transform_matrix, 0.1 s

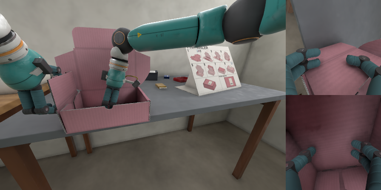R 548 -2 21, 0 28 -96, -99 15 4, 75, tips 0 -46 145, 12 45 146, -12 46 147. L 528 134 89, 59 -8 -81, 80 -10 59, 48, tips 0 33 129, 12 -32 131, -12 -32 131. Base. Camera 188 -26 204, 90 -26 -36, -28 -96 0
right matrix: -0.155 -0.988 0.005 0.548 -0.947 0.150 0.284 -0.002 -0.281 0.039 -0.959 0.021; gripper: 0.075; thumb: 0.000 -0.046 0.145; index: 0.012 0.045 0.146; middle: -0.012 0.046 0.147
left matrix: 0.130 0.800 0.586 0.528 0.992 -0.101 -0.081 0.134 -0.005 0.592 -0.806 0.089; gripper: 0.048; thumb: 0.000 0.033 0.129; index: 0.012 -0.032 0.131; middle: -0.012 -0.032 0.131
base: 0.000 0.000 0.000

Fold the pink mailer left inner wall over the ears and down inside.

right matrix: -0.156 -0.988 0.006 0.547 -0.947 0.151 0.284 -0.002 -0.281 0.039 -0.959 0.009; gripper: 0.079; thumb: 0.000 -0.050 0.146; index: 0.012 0.046 0.148
left matrix: 0.220 0.794 0.567 0.530 0.970 -0.240 -0.041 0.139 0.104 0.559 -0.823 0.091; middle: -0.012 -0.033 0.131
